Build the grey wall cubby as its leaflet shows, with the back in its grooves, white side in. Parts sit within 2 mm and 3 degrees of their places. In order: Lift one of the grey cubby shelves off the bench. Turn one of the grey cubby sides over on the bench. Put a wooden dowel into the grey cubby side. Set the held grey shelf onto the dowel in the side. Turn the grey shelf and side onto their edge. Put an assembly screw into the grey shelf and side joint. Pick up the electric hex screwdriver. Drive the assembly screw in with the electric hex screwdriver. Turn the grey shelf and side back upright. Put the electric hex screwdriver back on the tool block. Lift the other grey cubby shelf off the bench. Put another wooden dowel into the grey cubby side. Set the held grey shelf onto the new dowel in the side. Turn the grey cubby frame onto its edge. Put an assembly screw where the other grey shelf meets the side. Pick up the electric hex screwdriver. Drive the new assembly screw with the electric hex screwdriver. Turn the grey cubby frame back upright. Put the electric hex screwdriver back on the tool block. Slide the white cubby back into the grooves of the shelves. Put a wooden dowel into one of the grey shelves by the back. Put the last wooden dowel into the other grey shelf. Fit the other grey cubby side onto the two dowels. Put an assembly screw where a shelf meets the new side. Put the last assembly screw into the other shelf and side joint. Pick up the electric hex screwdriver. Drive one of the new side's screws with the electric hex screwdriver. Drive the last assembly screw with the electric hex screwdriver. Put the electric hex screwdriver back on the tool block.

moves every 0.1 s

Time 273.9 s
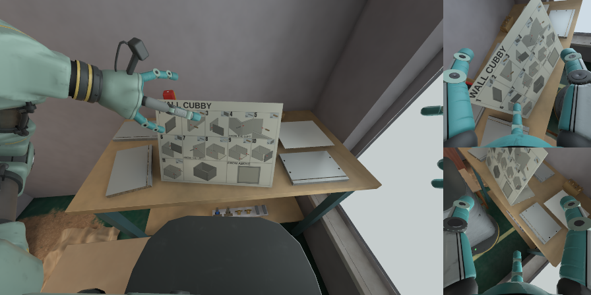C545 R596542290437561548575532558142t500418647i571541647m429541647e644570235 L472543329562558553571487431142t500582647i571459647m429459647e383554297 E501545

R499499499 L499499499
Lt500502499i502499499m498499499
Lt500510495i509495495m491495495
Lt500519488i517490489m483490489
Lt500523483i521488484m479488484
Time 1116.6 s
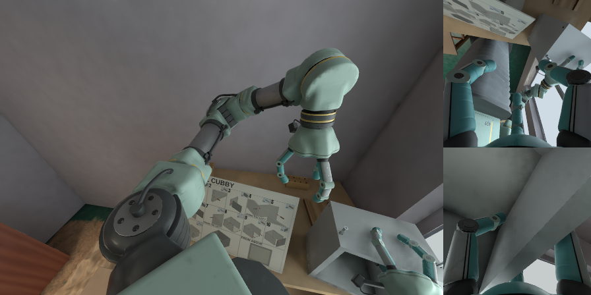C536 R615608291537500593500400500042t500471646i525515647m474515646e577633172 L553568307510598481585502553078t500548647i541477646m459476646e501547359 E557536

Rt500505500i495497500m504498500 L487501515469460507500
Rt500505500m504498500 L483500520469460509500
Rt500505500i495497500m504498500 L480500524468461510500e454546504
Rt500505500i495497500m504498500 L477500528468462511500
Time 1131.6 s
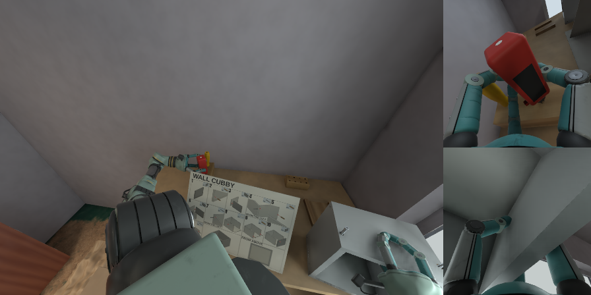C536 R616608291537500593500400500007t500482645i503506645m495507643e578633172 L478632394599516503503500400034t500538644i515486643m492486640e428611323 E557536

hold
hold
hold
hold
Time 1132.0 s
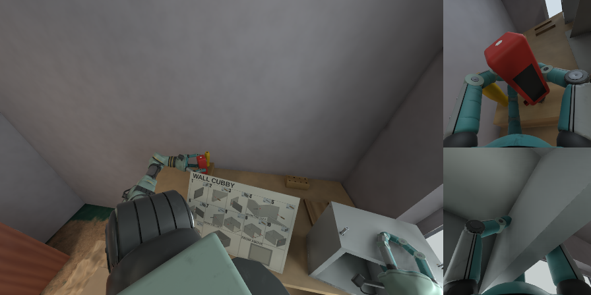C536 R616608291537500593500400500007t500482645i503506645m495507643e578633172 L478632394599516503503499400034t500538644i515486643m492486640e428611323 E557536

hold
hold
hold
hold
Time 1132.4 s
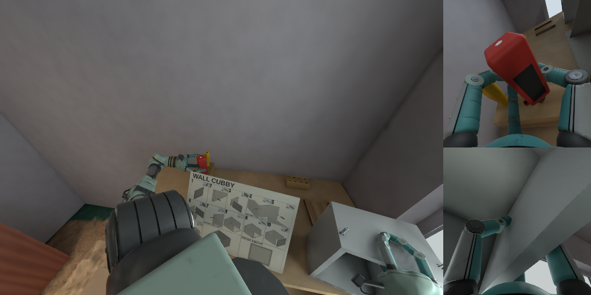C536 R616608291537500593500400500007t500482645i503506645m495507643e578633172 L478632394599516503503499400034t500538644i515486643m492486640e428611323 E557536

hold
hold
hold
hold
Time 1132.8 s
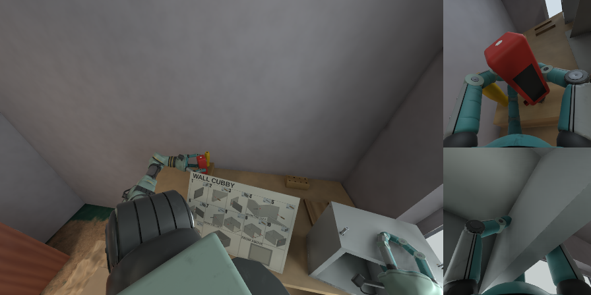C536 R616608291537500593500400500007t500482645i503506645m495507643e578633172 L478632394599516503503499400034t500538644i515486643m492486640e428611323 E557536

hold
hold
hold
hold
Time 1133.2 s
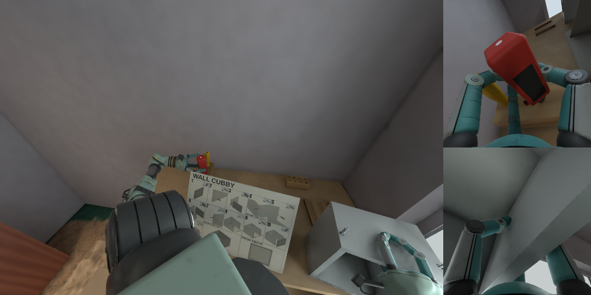C536 R616608291537500593500400500007t500482645i503506645m495507643e578633172 L478632394599516503503499400034t500538644i515486643m492486640e428611323 E557536

hold
hold
hold
hold
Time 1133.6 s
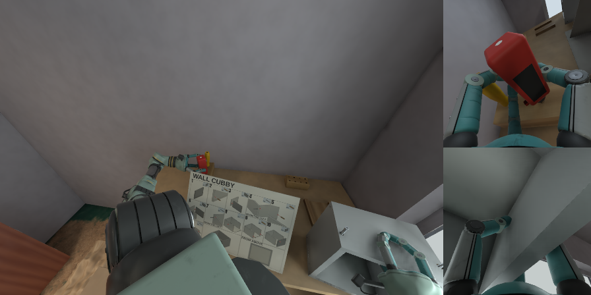C536 R616608291537500593500400500007t500482645i503506645m495507643e578633172 L478632394599516503503499400034t500538644i515486643m492486640e428611323 E557536

hold
hold
hold
hold
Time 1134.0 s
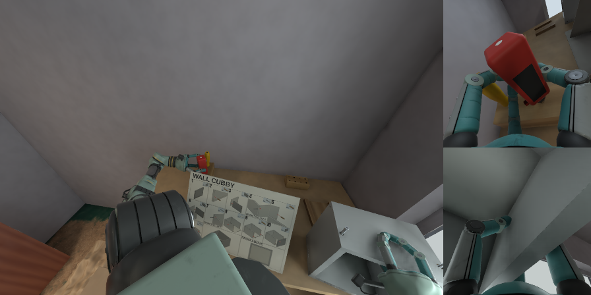C536 R616608291537500593500400500007t500482645i503506645m495507643e578633172 L478632394599516503503500400034t500538644i515486643m492486640e428611323 E557536

hold
hold
hold
hold
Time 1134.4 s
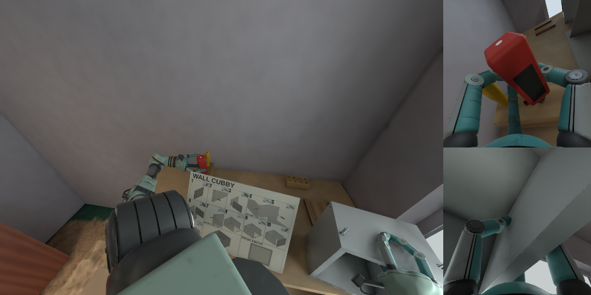C536 R616608291537500593500400500007t500482645i503506645m495507643e578633172 L478632394599516503503500400034t500538644i515486643m492486640e428611323 E557536

hold
hold
hold
hold
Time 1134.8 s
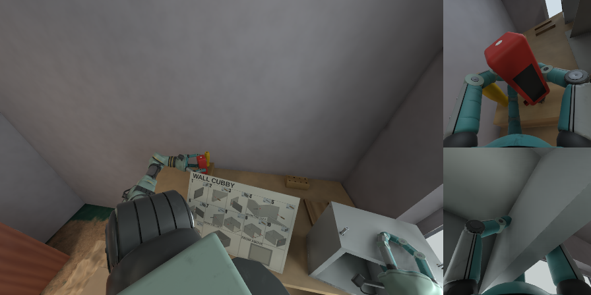C536 R616608291537500593500400500007t500482645i503506645m495507643e578633172 L478632394599516503503500400034t500538644i515486643m492486640e428611323 E557536

hold
hold
hold
hold
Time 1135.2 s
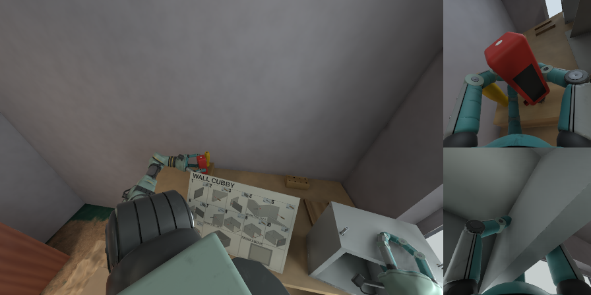C536 R616608291537500593500400500007t500482645i503506645m495507643e578633172 L478632394599516503503500400034t500538644i515486643m492486640e428611323 E557536

hold
hold
hold
hold
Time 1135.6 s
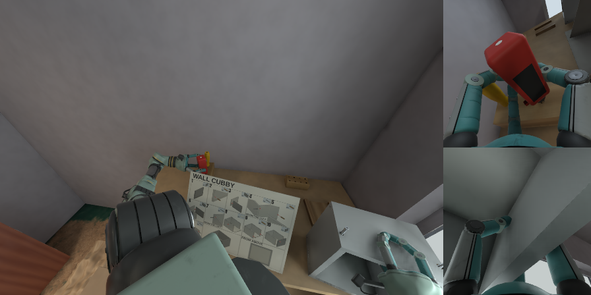C536 R616608291537500593500400500007t500482645i503506645m495507643e578633172 L478632394599516503503499400034t500538644i515486643m492486640e428611323 E557536

hold
hold
hold
hold
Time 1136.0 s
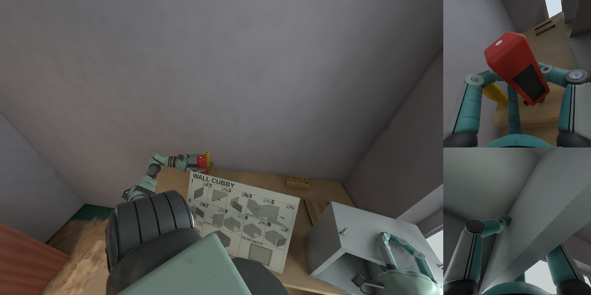C536 R616608291537500593500400500007t500482645i503506645m495507643e578633172 L478632394599516503503499400034t500538644i516486643m492486640e428611323 E557536

hold
hold
hold
hold
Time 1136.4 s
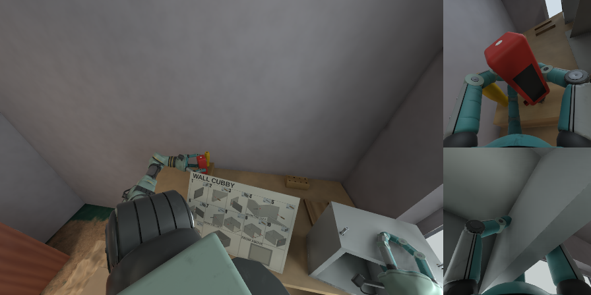C536 R616608291537500593500400500007t500482645i503506645m495507643e578633172 L478632394599516503503499400034t500538644i515486643m492486640e428611323 E557536

hold
hold
hold
hold
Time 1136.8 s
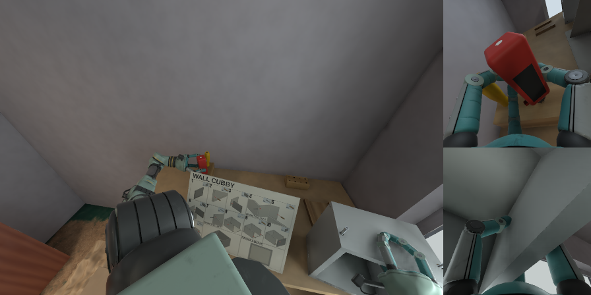C536 R616608291537500593500400500007t500482645i503506645m495507643e578633172 L478632394599516503503499400034t500538644i515486643m492486640e428611323 E557536

hold
hold
hold
hold
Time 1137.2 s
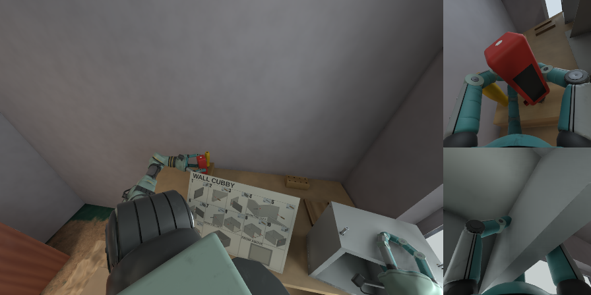C536 R616608291537500593500400500007t500482645i503506645m495507643e578633172 L478632394599516503503499400034t500538644i515486643m492486640e428611323 E557536

hold
hold
hold
hold
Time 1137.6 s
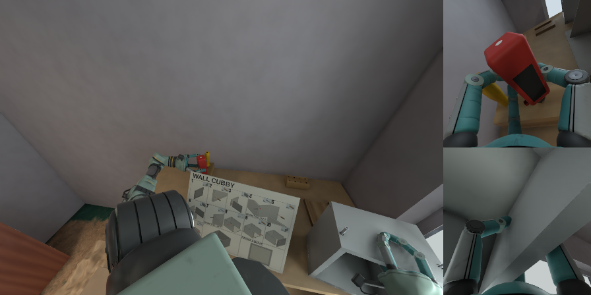C536 R616608291537500593500400500007t500482645i503506645m495507643e578633172 L478633394599516503503499400034t500538644i515486643m492486640e428611323 E557536

hold
hold
hold
hold
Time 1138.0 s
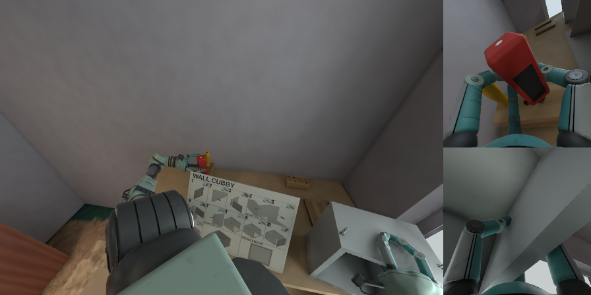C536 R616608291537500593500400500007t500482645i503506645m495507643e578633172 L478632394599516503503499400034t500538644i515486643m492486640e428611323 E557536

hold
hold
hold
hold
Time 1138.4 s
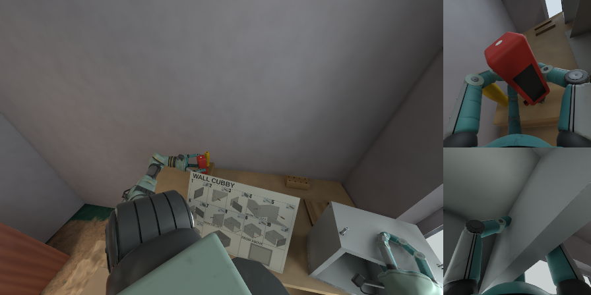C536 R616608291537500593500400500007t500482645i503506645m495507643e578633172 L478632394599516503503499400034t500538644i515486643m492486640e428611323 E557536

hold
hold
Lt500460482i472527473m508525489
Lt500485496i490510494m504508497
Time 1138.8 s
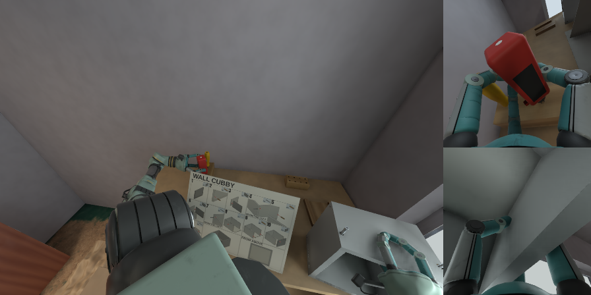C536 R616608291537500593500400500007t500482645i503506645m495507643e578633172 L478632394599516503503499400034t500538644i515486643m492486640e428611323 E557536

Lt500501500i501500500m499500500
Lt500503500i502500500m499500500
Lt500503500i502500499m497499500
Lt500503500i503499500m496499501
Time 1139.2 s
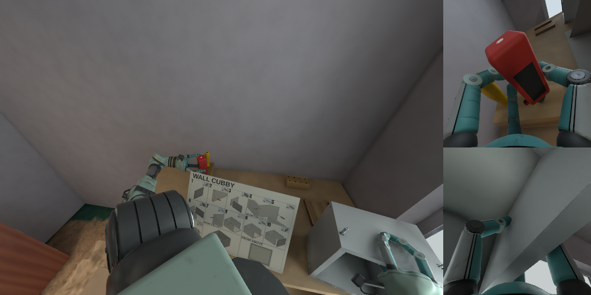C536 R616608291537500593500400500007t500482645i503506645m495507643e578633172 L478633393599516503503499400040t500542644i518484644m492484640e428611323 E557536

Lt500505501i515494501m480492505
L499498498500500500500t500506502i517494502m478495506
L500497498i514496502m480496505
Lt500500501m488500502
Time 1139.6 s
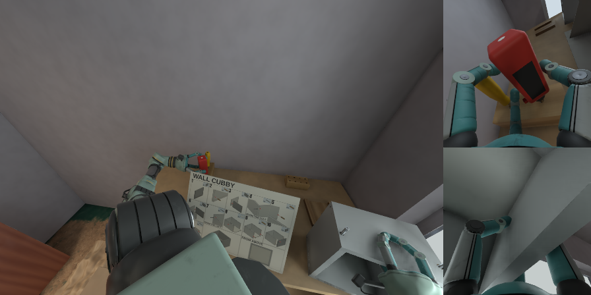C536 R616608291537500593500400500007t500482645i503506645m495507643e578633172 L478633393599516503503499400063t500548646i531480645m474479645e428611323 E557536

Lt500496501m494500501
Lt500493500
Lt500494500
hold
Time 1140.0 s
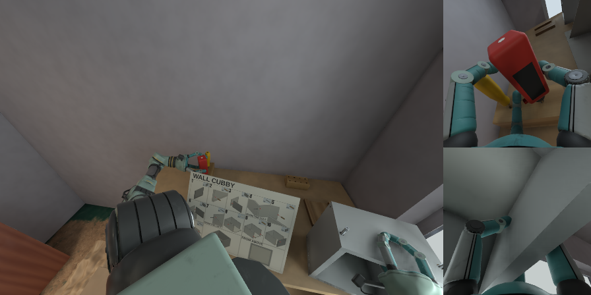C536 R616608291537500593500400500007t500482645i503506645m495507643e578633172 L478633393599516503503499400067t500543646i535479646m465479646e428611323 E557536

Lt500497500
Lm499500500
hold
hold
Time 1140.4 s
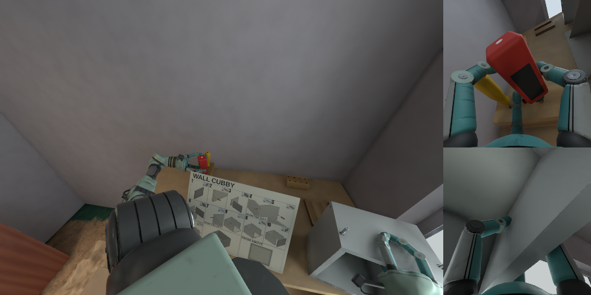C536 R616608291537500593500400500007t500482645i503506645m495507643e578633172 L478633393599516503503499400065t500541647i535479646m465480646e428611323 E557536

hold
hold
hold
hold
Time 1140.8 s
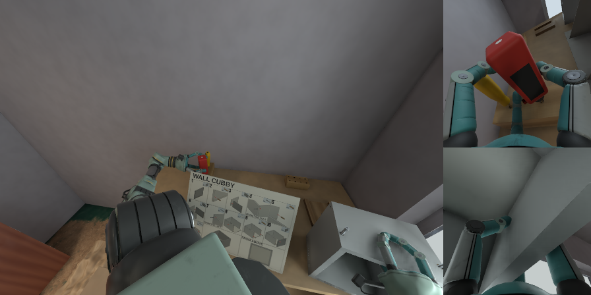C536 R616608291537500593500400500007t500482645i503506645m495507643e578633172 L478633393599516503503499400065t500541647i535479646m465479646e428611323 E557536

hold
L500497499
L500496498t500504500i505498500m496498500
L500494498t500513500i512494500m489494500
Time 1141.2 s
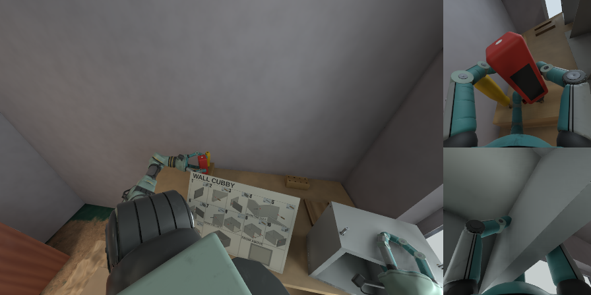C536 R616608291537500593500400500007t500482645i503506645m495507643e578633172 L478632393599516503503499400066t500541647i535479646m464479646e428611323 E557536

L499493498t500514500i513493500m488493500
L499492498
L500492497
L500491497
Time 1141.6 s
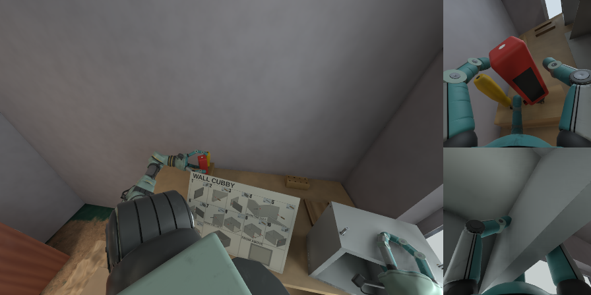C536 R616608291537500593500400500007t500482645i503506645m495507643e578633172 L478631393599516503503499400093t500555647i547472646m453473646e427611322 E557536

L500492497
L500492498
L500492498
L500492498e502502500
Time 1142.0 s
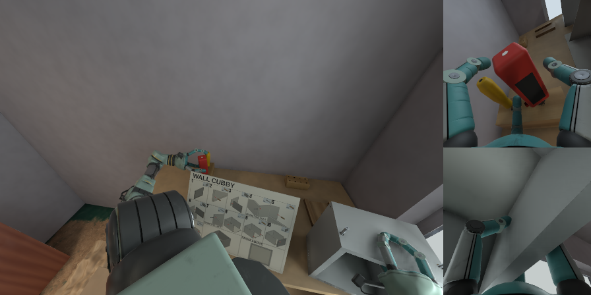C536 R616608291537500593500400500007t500482645i503506645m495507643e578633172 L478629393599516503503499400094t500555647i548472646m452473646e426611321 E557536

L499492497
L497492497
L493491498
L485486498
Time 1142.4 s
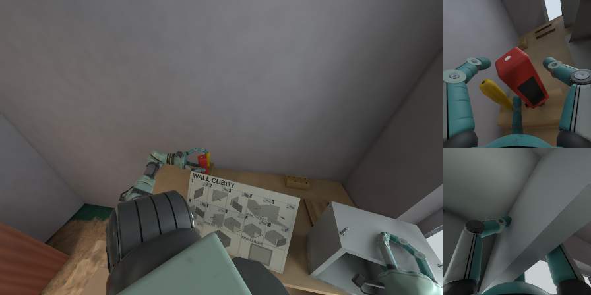C536 R616608291537500593500400500007t500482645i503506645m495507643e578632172 L477627392599516503503499400094t500555647i548472646m452473646e426612321 E557536

L477481498
L470477498
L467474498501501501500
L469471500502504505500
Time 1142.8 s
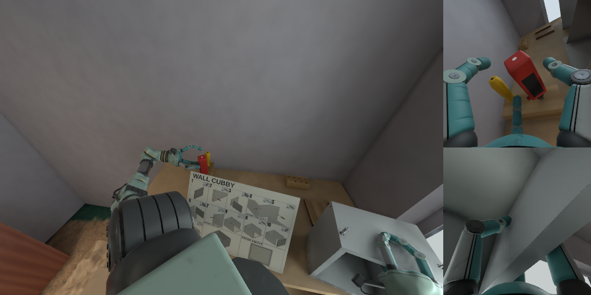C536 R616608291537500593500400500007t500482645i503506645m495507643e578632172 L470621392599516503503499400094t500555647i548472646m452473646e422607321 E557536

L473470502503507509500t500495500i496503500m504502500
L481469503506512514500t500494500i495503500m505503500
L488469503508515517500
L495468501511518519500t500499500i498501500m502501500
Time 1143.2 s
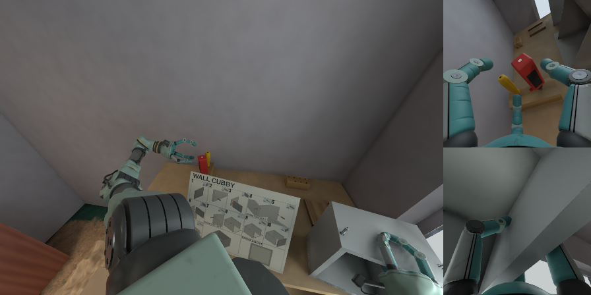C536 R616608291537500593500400500007t500482645i503506645m495507643e578632172 L463614393597525496496503400086t500550647i545474646m456474646e416594327 E557536

L500468498512519519500t500490499i487508499m513508499
L504470495514520519500t500498500i498501500m502501500
L507472493515521519500t500490499i487507499m513507499
L510475491517521518500t500504501i504497501m495497501
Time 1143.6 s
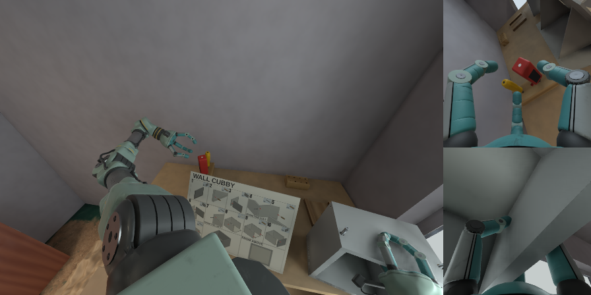C536 R616608291537500593500400500007t500482645i503506645m495507643e578632172 L463605392586547481472513405071t500545646i538478646m463479646e414580333 E557536

L511478491518520518500
L513482491519519519500
L514485493519518519500t500502500
L515489494520516520500
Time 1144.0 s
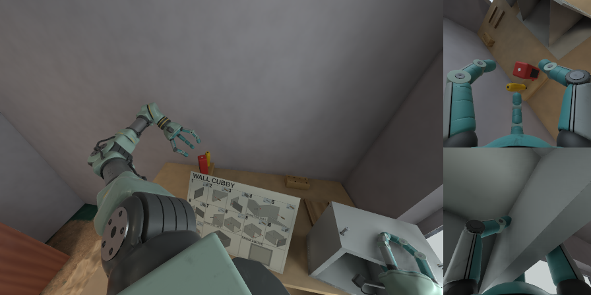C536 R616608291537500593500400500007t500482645i503506645m495507643e578632172 L466600390570567476450523417079t500548647i541476647m459476647e413572335 E557536

L516492496520515521500e505488508
L517494497520515522500e508492509
L518496499519514522500
L519499500518514523500
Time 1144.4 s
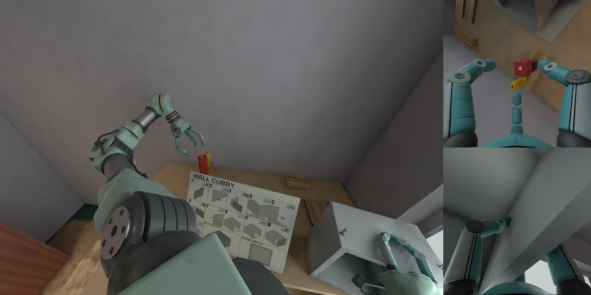C536 R616608291537500593500400500007t500482645i503506645m495507643e578633172 L470599390550585482432526431080t500548647i541476647m458476647e415569337 E557536

L519502500517514524500e515487516
L519505500515515524500
L519507500514515524500
L518511499512515524500
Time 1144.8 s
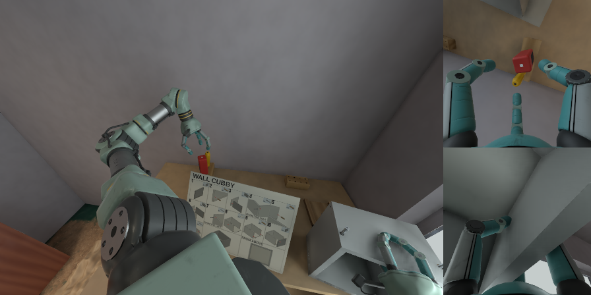C536 R616608291537500593500400500007t500482645i503507645m495507643e578633172 L475601390525596492417517446080t500548647i541476647m458476647e419564342 E557536

L516513497510514523500
L512512497507512519500
L508509497505509513500
L504505497503506508500
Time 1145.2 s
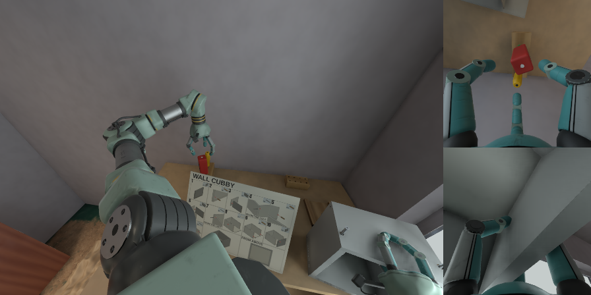C536 R616608291537500593500400500007t500482645i503506645m495507643e578633172 L479605390503600499409502459080t500548647i541476647m458476647e424559346 E557536

hold
hold
L499499498500500500500
hold
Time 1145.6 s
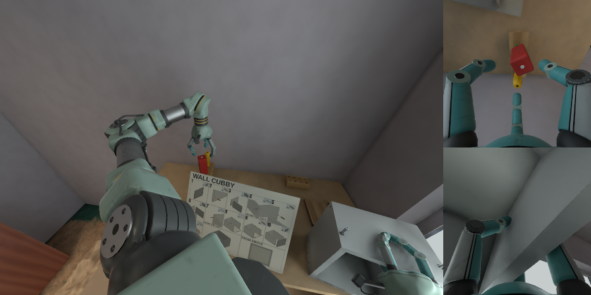C536 R616608291537500593500400500007t500482645i503506645m495507643e578633172 L479606390500600500408500462080t500548647i541476647m458476647e425558347 E557536

hold
hold
hold
hold
hold
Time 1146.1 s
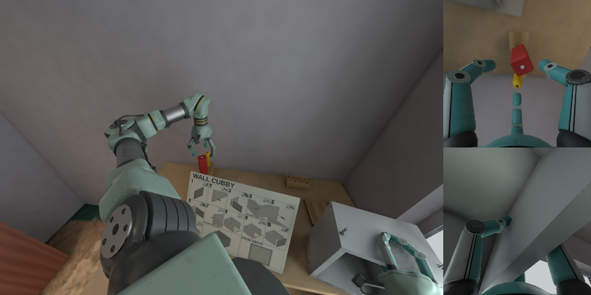C536 R616608291537500593500400500007t500482645i503506645m495507643e578633172 L479606390500600500408500461080t500548647i541476647m458476647e424558347 E557536

hold
L498503498500502500500t500499500i500501500
L497509498500505500500t500493499i491506499m509505499
L496518497500507500500t500498500i498501500m502501500
L496525497500507500500t500490498i487507497m513507497
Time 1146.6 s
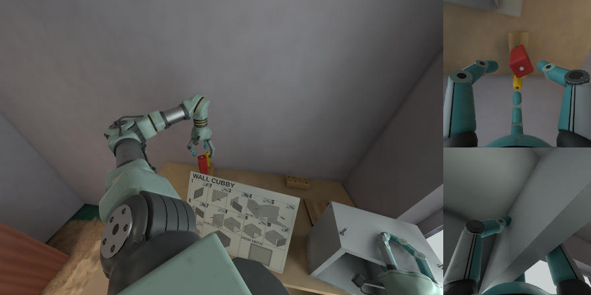C536 R616608291537500593500400500007t500482645i503506645m495507643e578633172 L479608390500600500407500463072t500544646i538478647m462478647e424559346 E557536

L497528497t500502500i503498500m498499500
L498528498
L499524498
L499519498
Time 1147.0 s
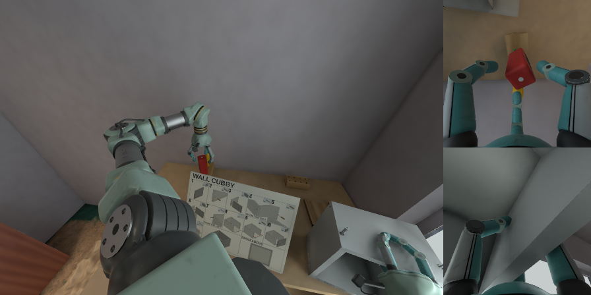C536 R616608291537500593500400500007t500482645i503506645m495507643e578633172 L478617390500600499405500468072t500545646i538478646m462478647e423561346 E557536

L499512498
hold
hold
hold
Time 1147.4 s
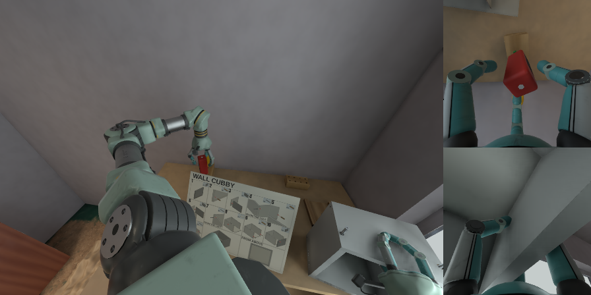C536 R616608291537500593500400500007t500482645i503506645m495507643e578633172 L478621390500600500405500468074t500545646i539477646m461478647e423561345 E557536

hold
hold
Lt500495500i496503500m504503500
hold
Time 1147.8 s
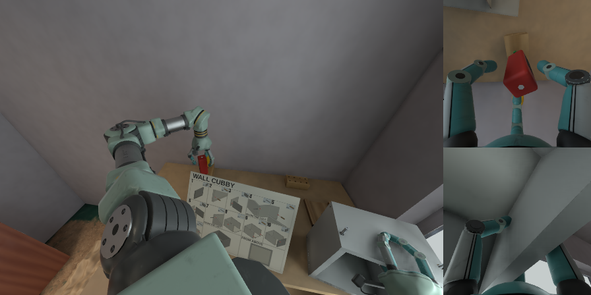C536 R616608291537500593500400500007t500482645i503506645m495507643e578633172 L478621390500600500405500468073t500545646i539477646m462478647e423561345 E557536

Lt500495500m504503500
Lt500495500i496502500m505502500
Lt500495500i496502500m505502500
Lt500495500i496502500m505502500
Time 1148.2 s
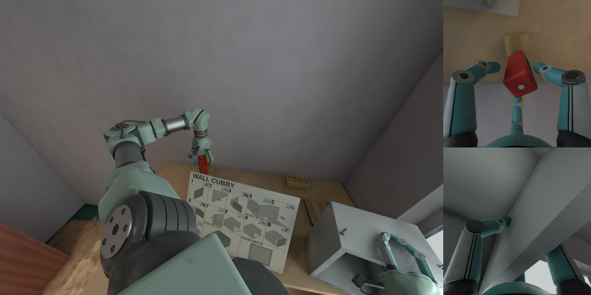C536 R616608291537500593500400500007t500482645i503506645m495507643e578633172 L478621390500600500405500468061t500538646i534480647m467481647e423561345 E557536

Lt500495500i496502500m505503500
Lt500495500i496502500m504503500
Lt500495500i496502500m504503500
Lt500495500i496502500m504503500
